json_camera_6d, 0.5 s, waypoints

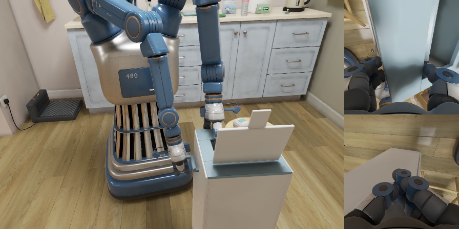R 36 210 882, 23 94 26, -5 -25 97, 0, tips 0 2 110, 19 -6 111, -19 -6 111. L 146 76 808, 5 99 12, 4 12 -99, 64, tips 0 43 116, 15 -43 117, -15 -43 117. Camera 1026, -3 -86 -52
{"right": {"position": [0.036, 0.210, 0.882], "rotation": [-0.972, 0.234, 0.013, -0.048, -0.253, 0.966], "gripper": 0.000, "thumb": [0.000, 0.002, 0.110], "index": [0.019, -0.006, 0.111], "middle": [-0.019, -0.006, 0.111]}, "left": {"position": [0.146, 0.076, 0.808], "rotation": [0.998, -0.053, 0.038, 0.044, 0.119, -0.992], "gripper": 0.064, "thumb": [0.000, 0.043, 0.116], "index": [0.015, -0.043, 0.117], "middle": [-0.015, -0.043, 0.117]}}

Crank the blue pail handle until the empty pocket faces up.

{"right": {"position": [0.039, 0.259, 0.891], "rotation": [-0.965, 0.259, 0.033, -0.047, -0.295, 0.954], "gripper": 0.000, "thumb": [0.000, -0.002, 0.112], "index": [0.016, 0.000, 0.114], "middle": [-0.016, 0.000, 0.114]}, "left": {"position": [0.144, 0.068, 0.820], "rotation": [0.998, -0.049, 0.032, 0.037, 0.109, -0.993], "gripper": 0.048, "thumb": [0.000, 0.018, 0.107], "index": [0.014, -0.021, 0.112], "middle": [-0.016, -0.021, 0.112]}}
